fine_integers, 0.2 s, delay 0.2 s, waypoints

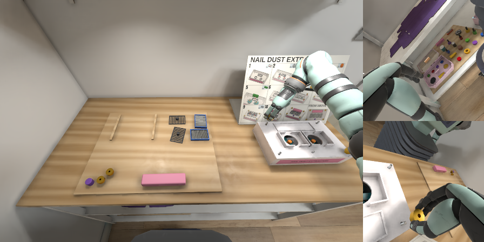R 545 -355 915, 0 1 -100, -52 85 1, 17, tips 13 24 104, 20 53 105, 5 52 104. L 70 331 469, 0 0 -100, -100 0 0, 81, tips 13 10 103, 18 -89 104, 3 -89 105. Base. Head 0 38. Camera 176 -1 1309, 66 0 -75, 0 -100 0
54490,-35538,91455,-8533,30155,162,1650,1300,2376,10406,2029,5334,10539,537,5238,10436,7009,33103,46923,22204,-22218,-68,8060,1271,1029,10332,1783,-8899,10427,339,-8949,10526,0,0,0,2,6620

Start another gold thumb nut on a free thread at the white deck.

54612,-36201,91074,-8538,30191,39,159,1486,4059,9898,1858,4334,10229,507,4570,10146,7003,33178,46877,22192,-22212,0,8060,1269,1025,10334,1784,-8896,10429,338,-8945,10527,7,-51,-12,-121,6603
